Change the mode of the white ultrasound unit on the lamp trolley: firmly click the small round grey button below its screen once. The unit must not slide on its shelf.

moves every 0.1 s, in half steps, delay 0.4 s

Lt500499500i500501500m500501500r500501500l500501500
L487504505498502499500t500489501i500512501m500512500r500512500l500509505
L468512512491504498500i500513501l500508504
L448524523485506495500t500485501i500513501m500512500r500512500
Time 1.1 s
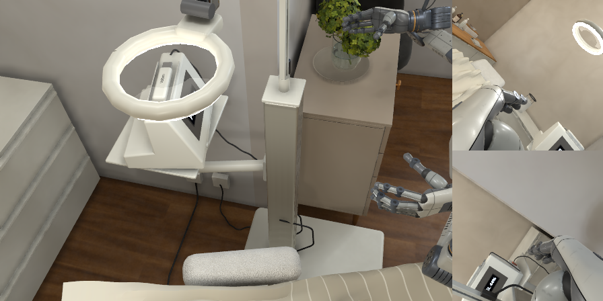C550 R576701523417500445445511583096t515488623i521606624m504606625r487607622l472604602e642747574 L568696393429496570569512571096t515512623i521394624m504394625r487393622l472396602e606768373

L434534534478508493500t500487500i500512500m500512500r500512500l501510504
L428540544473508492500t500487500i500512500m500512500r500512500l500512502
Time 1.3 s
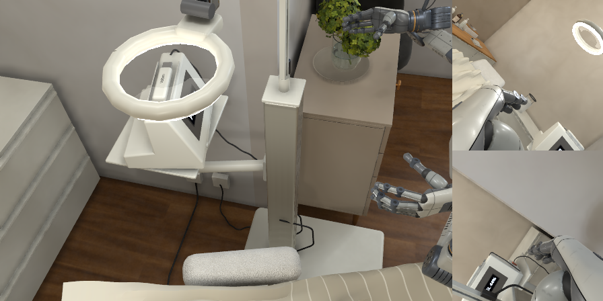C550 R576701523417500445445511583096t515488623i521606624m504606625r487607622l472604602e642747574 L568696394429496570569513571096t515511623i521396625m504394625r487394622l472397603e606768373

L426546552471510490500t500495500m500511500r500511500l500506501
L427550558469512491500t500495500m500505500r500505500l500503500
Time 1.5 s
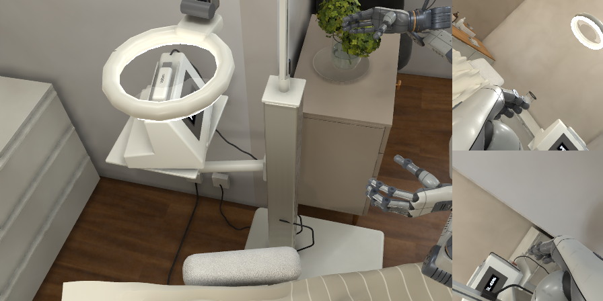C550 R576701523417500445445511583096t515488623i521606624m504606625r487607622l472604602e642747574 L563697395430500572571515569082t515502624i521406625m504404625r487404622l472404607e606769374

L434550561467512491500t500496500i500502500m500501500r500503500l500501500
L437552564469512491500t500486499i500506500m500502500
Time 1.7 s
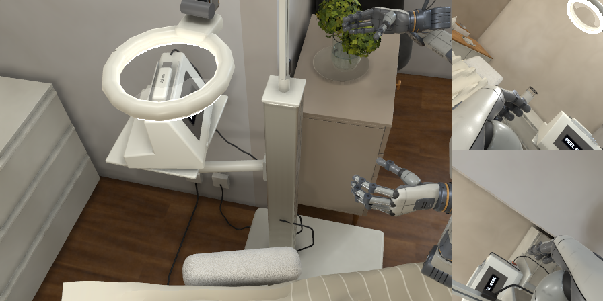C550 R575701523417500445445511583096t515488623i521606624m504606625r487607622l472604602e642747574 L556702400433509574574519565066t515494624i521413626m504411625r488411622l473409609e606771375

L438552566471510490500t500497500i500503500l500502500
L438552568471508492500t500502500i500499500m500501500
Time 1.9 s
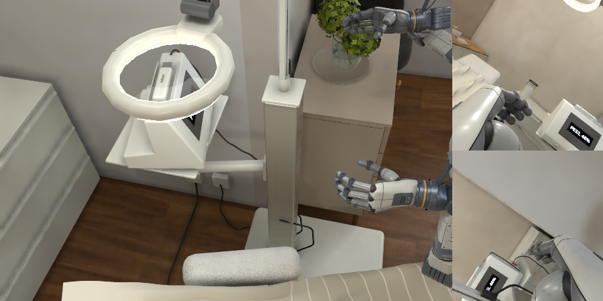C550 R575701523417500445445511583096t515488623i521606624m504606625r487607622l472604602e642747574 L548707406437520575577523559056t515490624i521419625m504418625r488417622l473415609e607772375

L442550569474508494500
L443550573480508494500
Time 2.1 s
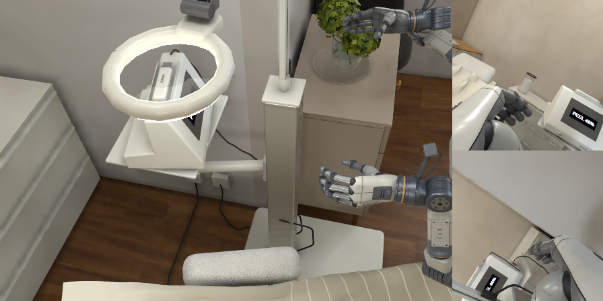C550 R576701523417500445445511583096t515488623i521606624m504606625r487607622l472604602e642747574 L541714413441531575581528552053t515487624i521420626m504418625r488419622l473416609e607771374

L443552573486504495500
L444552575493502497500
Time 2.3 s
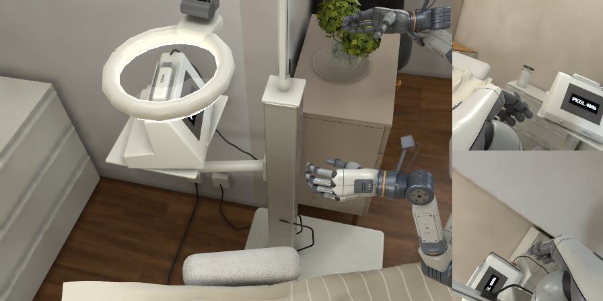C550 R575701523417500445445511583096t515488623i521606624m504606625r487607622l472604602e642747574 L534720421445541573584530546045t515482624i521423626m504420625r488419622l473417610e606769373

L446550576
L444550577
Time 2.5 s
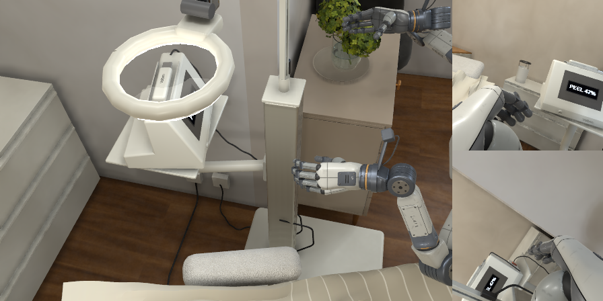C550 R576701523417500445445511583096t515488623i521606624m504606625r487607622l472604602e642747574 L528726428449549570586532540051t515486624i521420626m504420625r488419622l473417609e604765373

L444548575
L444546569
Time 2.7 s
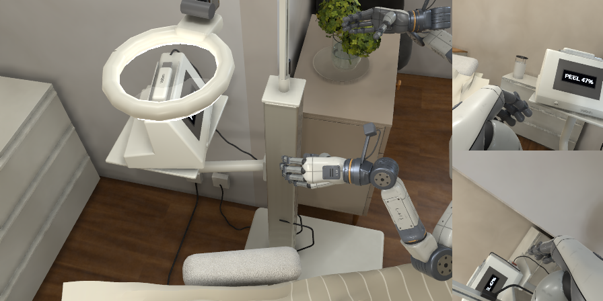C550 R575701523417500445445511583096t515488623i521606624m504606625r487607622l472604602e642747574 L522732436451553569587532537052t515487624i521420626m504419625r488419622l473417609e600764376

L447542562
L450534551
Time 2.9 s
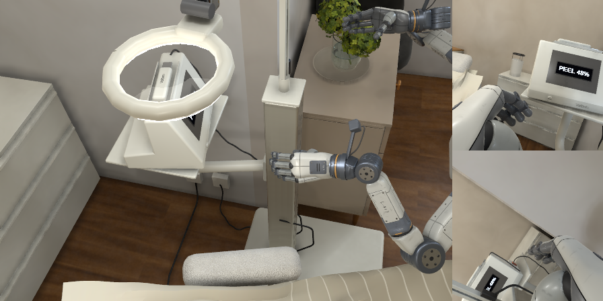C550 R575701523417500445445511583096t515488623i521606624m504606625r487607622l472604602e642747574 L516738445451553569587532537052t515487624i521420626m504419625r488419622l473417609e595767382

L457524537500498500500
L465516525
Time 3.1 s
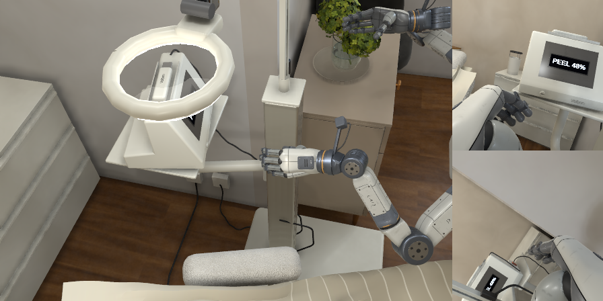C550 R575701523417500445445511583096t515488623i521606624m504606625r487607622l472604602e642747574 L511741451451553569587532537052t515487624i521420626m504419625r488419622l473417609e591770389

L475510514
L485504508
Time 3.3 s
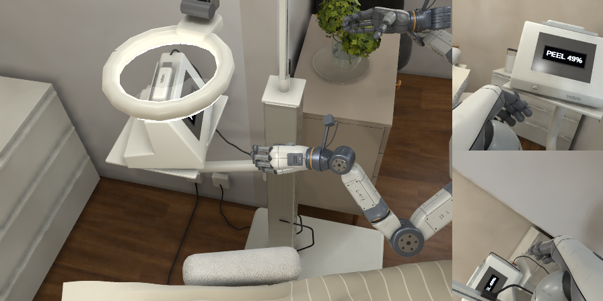C550 R575701523417500445445511583096t515488623i521606624m504606625r487607622l472604602e642747574 L504747459451553569587532537052t515487624i521420626m504419625r488419622l473417609e589772396

hold
hold
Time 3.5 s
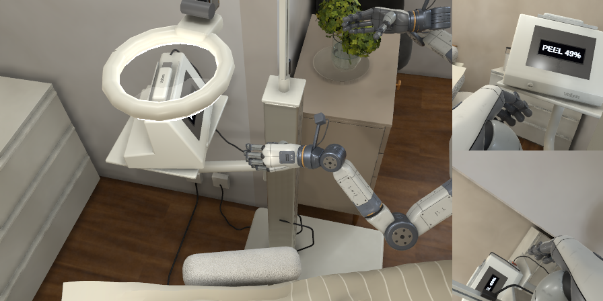C550 R575701523417500445445511583096t515488623i521606624m504606625r487607622l472604602e642747574 L499750463451553569587532537052t515487624i521420626m504419625r488419622l473417609e587773401

L500500500
hold
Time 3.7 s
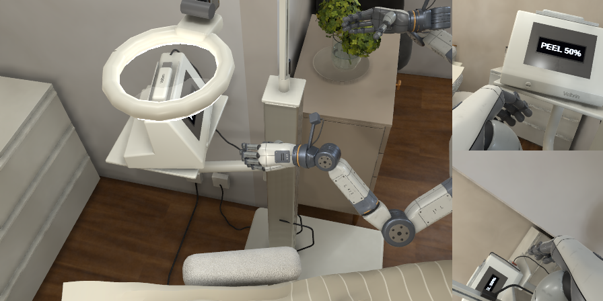C550 R575701523417500445445511583096t515488623i521606624m504606625r487607622l472604602e642747574 L497750464451553569587532537052t515487624i521420626m504419625r488419622l473417609e586773403

Lt501500500i500499500
Lt518491501i501489500m500495501r500499500
Lt544469492i502466493m500478502r499486501l498496499
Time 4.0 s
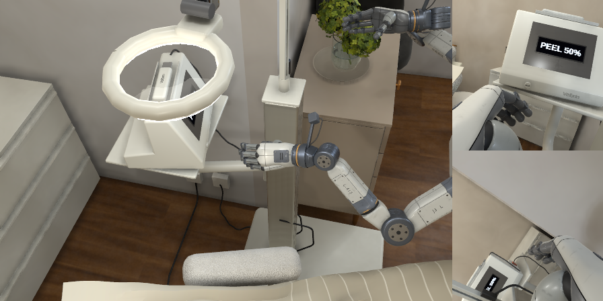C550 R576701523417500445445511583096t515488623i521606624m504606625r487607622l472604602e642747574 L497750464451553569587532537052t515487624i521420626m504419625r488419622l473417609e585773404

Lt553446476i504448481m500455496r497463495l495487496
Lt535432459i504455478m500439480r496454488l491471486
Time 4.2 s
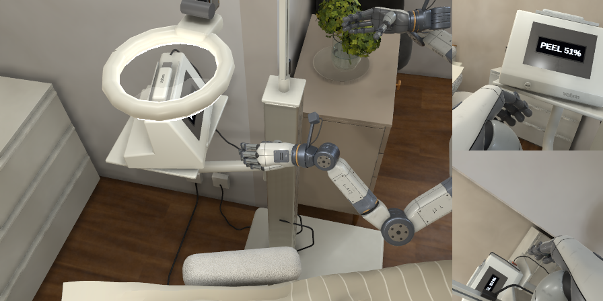C550 R575701523417500445445511583096t515488623i521606624m504606625r487607622l472604602e642747574 L497750465451553569587532537052t515487624i521420626m504419625r488419622l473417609e585773404

Lt498434455i503472480m500450475r496453477l490469481
Lt485458470i502487488l493475482
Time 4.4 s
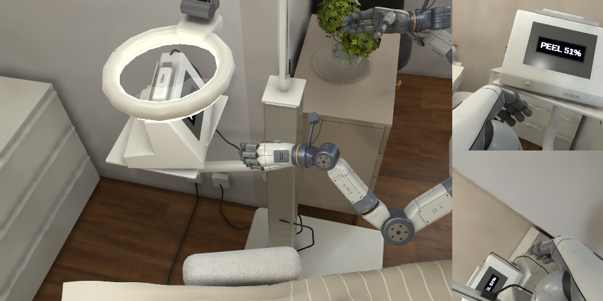C550 R575701523417500445445511583096t515488623i521606624m504606625r487607622l472604602e642747574 L497750465451553569587532537052t519486625i521417626m504419626r488419622l473417609e585773404

Lt495486486r499487490l496487488
Lt498500501i501502502m500509508r500499499
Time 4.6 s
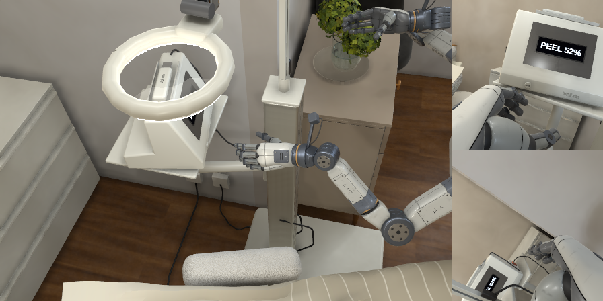C550 R575701523417500445445511583096t515488623i521606624m504606625r487607622l472604602e642747574 L497751465451553569587532537054t545471623i522398623m504406628r487411623l472415609e585773404

Lt496509511i502512511m501559524r501527517l500509507
Lt486514517i502523518m501603498r505581512l507551517
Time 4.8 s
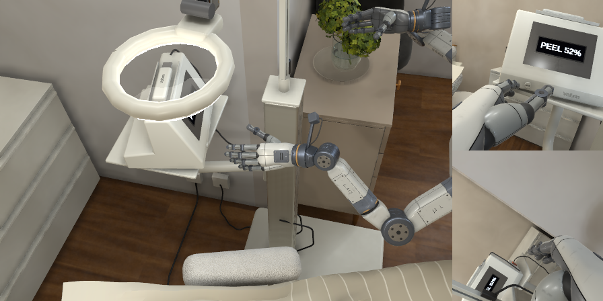C550 R576701523417500445445511583096t515488623i521606624m504606625r487607622l472604602e642747574 L497750465451553569587532537041t572416588i525364605m504357612r484371611l464391598e585773404

Lt476519516i502522515m501597455r507601472l516581492
Lt477514509m502554439r506573444l516570463
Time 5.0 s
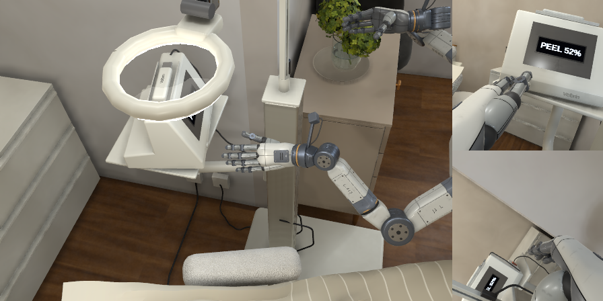C550 R575701523417500445445511583096t515488623i521606624m504606625r487607622l472604602e642747574 L497750465451553569587532537030t560399575i526358599m504348603r483358601l461379588e585773404

Lt485509505i500510505r503528449l513534452
Lt494503499i500507503l506505471
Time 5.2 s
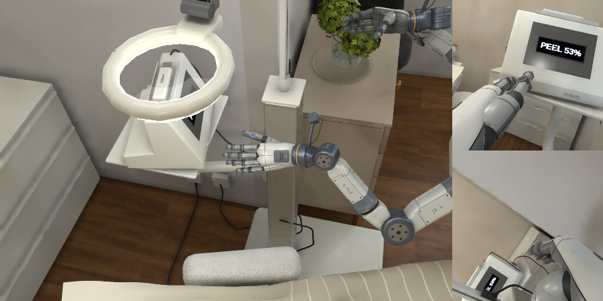C550 R576701523417500445445511583096t515488623i521606624m504606625r487607622l472604602e642747574 L497750465451553569587532537023t561402579i527363604m504364616r483364606l460380588e585773404

Lt498502501m500500496r500500494
L496500499t499501500r500499495l500500497
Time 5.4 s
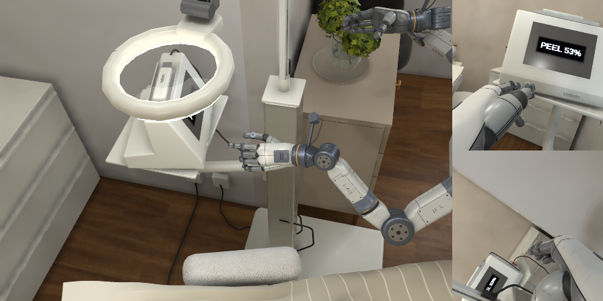C550 R575701523417500445445511583096t515488623i521606624m504606625r487607622l472604602e642747574 L497751465451553569587532537000t549413591i529378616m505448606r487436614l465429603e585773404

L478504501i500501501
L460508505t499501500r500500498l500500499
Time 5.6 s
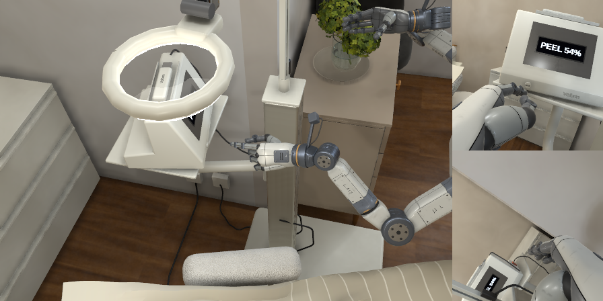C550 R576701523417500445445511583096t515488623i521606624m504606625r487607622l472604602e642747574 L497750465451553569587532537000t535420595i529385619m506460568r490463568l478463565e585773404

L454506507t500501499r500500499
L460504503
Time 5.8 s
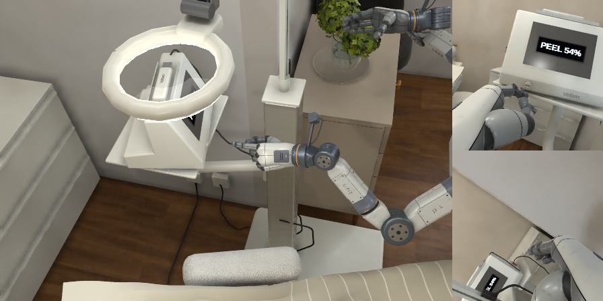C550 R575701523417500445445511583096t515488623i521606624m504606625r487607622l472604602e642747574 L497750465451553569587532537000t533421594i529389621m506460565r490463563l478463556e585773404

L474502502
L484502502
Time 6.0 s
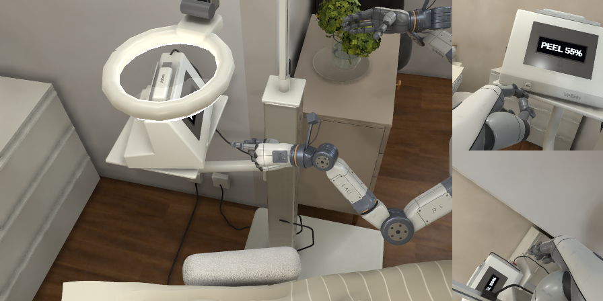C550 R576701523417500445445511583096t515488623i521606624m504606625r487607622l472604602e642747574 L494751464451553569587532537000t533421595i529390621m506460564r490462560l478463555e585772405

L492500500
hold
